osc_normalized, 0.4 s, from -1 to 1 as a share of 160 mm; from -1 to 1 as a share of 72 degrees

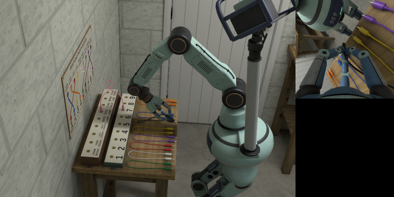R 284 -47 62, -70 0 -71, 71 0 -70, 2, tips 0 -10 147, 4 6 146, -8 6 148. Base. Camera 269 1469 1239, 7 -82 -57, -100 -9 2

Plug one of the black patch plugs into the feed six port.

[0.002, -0.002, 0.059, -0.002, 0.002, -0.003, 1.00, 0.000, 0.000, 0.000, 0.000, 0.000, 0.000, 0.000, 0.000, 0.000, 0.000, 0.000, 0.000]
